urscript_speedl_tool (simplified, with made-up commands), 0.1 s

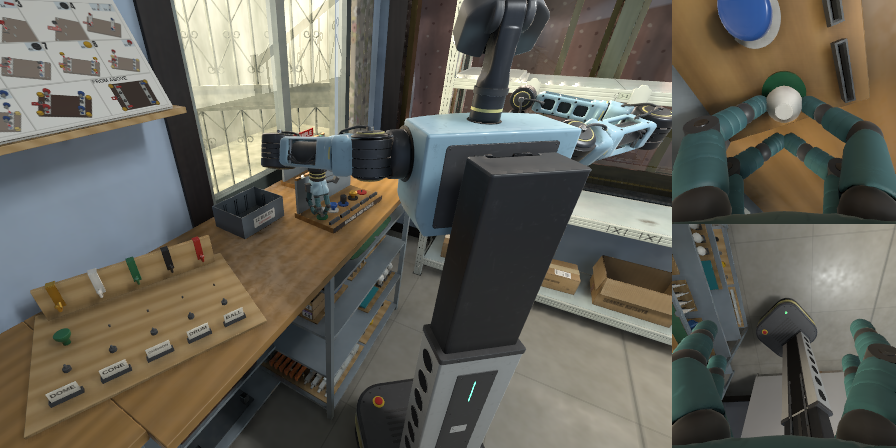R 563 405 1040, 0 100 0, 83 0 -56, 112, tips 19 -66 131, 19 66 131, -19 66 131, -19 -66 131. L -67 614 1113, 0 100 0, 52 1 -86, 25, tips 19 21 130, 19 -21 131, -19 -5 126, -19 6 126. Base. Camera 676, 0 52 86, 100 0 0

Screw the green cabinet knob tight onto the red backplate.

right: speedl(in_tool([0.000, 0.000, 0.000, 0.00, 0.00, 0.00]), a=5)
right: rq_move(0)
right: set_thumb([0.000, 0.000, 0.000])
right: set_index([0.000, 0.000, 0.000])
right: set_middle([0.000, 0.000, 0.000])
right: set_ring([0.000, 0.000, 0.000])
left: speedl(in_tool([0.000, -0.040, 0.000, -0.01, 0.00, 1.85]), a=5)
left: rq_move(231)
left: set_thumb([0.000, 0.000, 0.000])
left: set_index([0.000, 0.000, 0.000])
left: set_middle([0.000, 0.000, 0.000])
left: set_ring([0.000, 0.000, 0.000])
set_base([0.000, 0.000, 0.00])
